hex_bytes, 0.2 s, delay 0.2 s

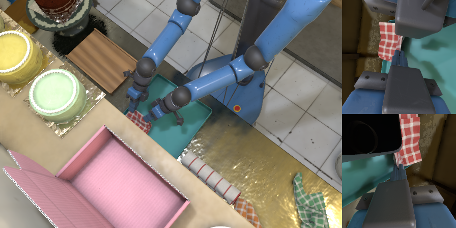R -236 1194 443, -36 80 -48, -49 -60 -64, 2. L -168 1191 395, -69 71 -15, 49 60 63, 3. Base. Camera 2078, -5 94 33, 100 5 0

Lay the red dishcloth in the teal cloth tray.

8017147D48127FA7FBFFF8108E37D67E57FC7F3FFF800800800
